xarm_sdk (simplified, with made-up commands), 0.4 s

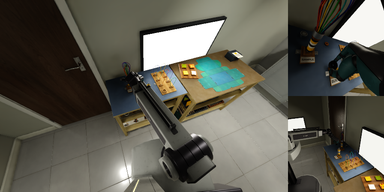R 626 178 163, 2 -2 -100, 93 -37 2, 8, tips 15 25 122, 16 64 122, 7 32 70, -7 29 65, -17 31 57. Base. Camera 24 167 892, 55 -4 -84, -8 -100 0
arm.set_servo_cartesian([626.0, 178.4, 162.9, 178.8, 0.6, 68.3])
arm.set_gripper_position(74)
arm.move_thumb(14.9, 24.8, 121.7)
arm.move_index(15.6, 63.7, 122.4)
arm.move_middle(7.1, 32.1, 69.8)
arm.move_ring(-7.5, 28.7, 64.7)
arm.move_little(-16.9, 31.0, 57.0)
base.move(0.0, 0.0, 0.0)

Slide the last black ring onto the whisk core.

arm.set_servo_cartesian([634.7, 91.1, 187.1, 180.2, -0.1, 61.4])
arm.set_gripper_position(0)
arm.move_thumb(16.3, 40.3, 116.9)
arm.move_index(17.5, 50.7, 119.4)
arm.move_middle(7.1, 32.0, 69.5)
arm.move_ring(-7.7, 28.3, 64.2)
arm.move_little(-16.3, 30.5, 57.9)
base.move(0.0, -0.1, 0.0)
